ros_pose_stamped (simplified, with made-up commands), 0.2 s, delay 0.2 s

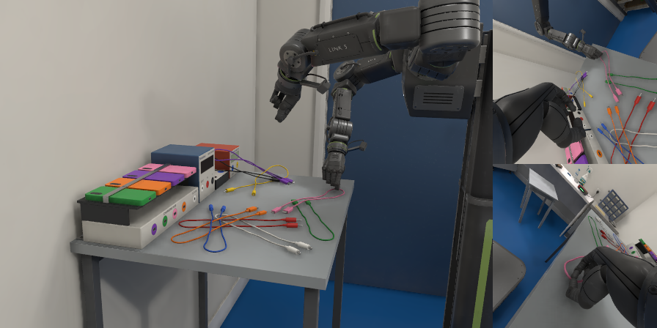R 296 -48 826, 0 4 -100, 4 100 4, 0, tips 15 32 91, 16 43 92, 6 38 54, -8 35 48, -18 34 44. L 409 301 1086, 42 0 -91, 0 100 0, 6, tips 15 -26 91, 15 -52 92, 5 -37 62, -8 -34 55, -18 -33 50. Base. Camera 174 1392 1255, 27 -93 -24, -96 -28 1
right_pose: {position: {x: 0.2960, y: -0.0475, z: 0.8258}, orientation: {x: 0.019, y: 1.000, z: 0.018, w: 0.002}}
right_gripper: {position: 0.0000}
right_thumb: {thumb_x: 0.0145, thumb_y: 0.0319, thumb_z: 0.0907}
right_index: {index_x: 0.0163, index_y: 0.0429, index_z: 0.0919}
right_middle: {middle_x: 0.0055, middle_y: 0.0376, middle_z: 0.0544}
right_ring: {ring_x: -0.0082, ring_y: 0.0352, ring_z: 0.0481}
right_little: {little_x: -0.0182, little_y: 0.0342, little_z: 0.0441}
left_pose: {position: {x: 0.4094, y: 0.3010, z: 1.0856}, orientation: {x: 0.000, y: 0.977, z: 0.000, w: 0.215}}
left_gripper: {position: 0.0063}
left_thumb: {thumb_x: 0.0146, thumb_y: -0.0257, thumb_z: 0.0909}
left_index: {index_x: 0.0148, index_y: -0.0525, index_z: 0.0916}
left_middle: {middle_x: 0.0052, middle_y: -0.0366, middle_z: 0.0622}
left_ring: {ring_x: -0.0083, ring_y: -0.0336, ring_z: 0.0554}
left_little: {little_x: -0.0179, little_y: -0.0326, little_z: 0.0502}
base: {forward: 0.0000, left: 0.0000, turn_left: 0.000}

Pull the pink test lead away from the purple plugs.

right_pose: {position: {x: 0.2964, y: -0.0480, z: 0.8264}, orientation: {x: 0.019, y: 1.000, z: 0.018, w: 0.002}}
right_gripper: {position: 0.0321}
right_thumb: {thumb_x: 0.0124, thumb_y: 0.0048, thumb_z: 0.1001}
right_index: {index_x: 0.0122, index_y: 0.0761, index_z: 0.1013}
right_middle: {middle_x: 0.0055, middle_y: 0.0366, middle_z: 0.0595}
right_ring: {ring_x: -0.0082, ring_y: 0.0352, ring_z: 0.0523}
right_little: {little_x: -0.0182, little_y: 0.0333, little_z: 0.0471}
left_pose: {position: {x: 0.4094, y: 0.3011, z: 1.0857}, orientation: {x: 0.000, y: 0.977, z: 0.000, w: 0.215}}
left_gripper: {position: 0.0060}
left_index: {index_x: 0.0144, index_y: -0.0529, index_z: 0.0912}
left_middle: {middle_x: 0.0051, middle_y: -0.0364, middle_z: 0.0621}
left_ring: {ring_x: -0.0083, ring_y: -0.0336, ring_z: 0.0555}
left_little: {little_x: -0.0171, little_y: -0.0325, little_z: 0.0503}
base: {forward: -0.0002, left: 0.0001, turn_left: 0.000}
